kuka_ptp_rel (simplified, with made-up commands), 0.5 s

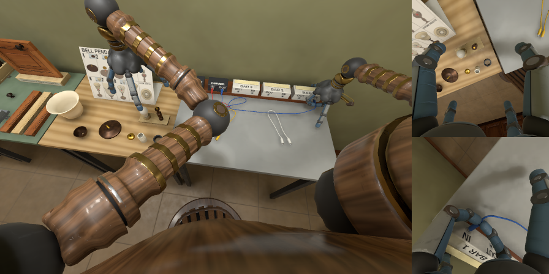R joints 82 83 -111 77 85 -63 -73, 593 -745 40, 9 -3 -100, 32 95 0, 2, tips 0 -10 163, 133 0 167, 0 11 164, -137 0 165. L joints -53 69 68 107 -74 -116 44, 657 166 287, 0 0 -100, 0 -100 0, 195, tips 0 110 179, 110 0 179, 0 -110 179, -110 0 179. Torso joints 421. Base. Camera 100 -17 796, 47 -8 -88, -18 -98 0

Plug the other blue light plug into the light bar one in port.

R: PTP_REL {A1 -0.32, A2 -0.06, A3 0.17, A4 -0.48, A5 0.10, A6 -0.14, A7 -0.19}
R: GRIP(0.0)
R: SET_ring({ring_x 2.1, ring_y -0.7, ring_z 0.7})
L: PTP_REL {A1 0.03, A2 0.00, A3 0.02, A4 -0.05, A5 0.02, A6 0.02, A7 0.01}
